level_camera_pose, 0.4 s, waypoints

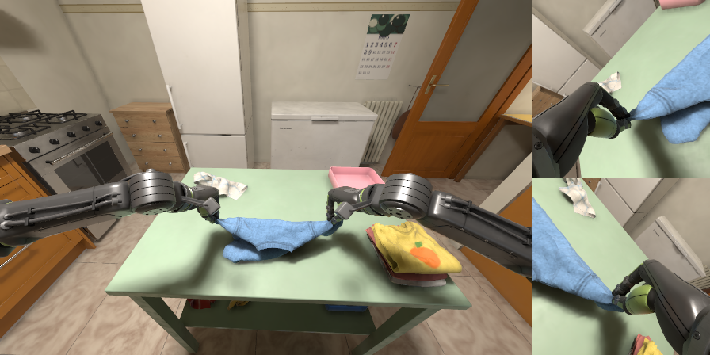R 192 392 346, -2 100 9, -30 -9 95, 0, tips 17 40 125, 23 51 126, 8 52 126, -12 47 121, -28 49 109. L -154 394 353, 2 100 8, -28 8 -96, 0, tips 16 -38 125, 22 -51 126, 7 -50 126, -13 -47 122, -28 -49 109. Base. Camera 1307, 0 58 81, 100 0 0
R548598336498600509470491595000t500500500i500500500m500500500r500500500l500500500 L461598338502600508472508404000t500500500i500500500m500500500r500500500l500500500 B500500500

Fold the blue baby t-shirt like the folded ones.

R550594337498599511472489595000t504542475i495475487m497488493r500501500 L462594339502600508472508404000t505456475i496525487m497513493
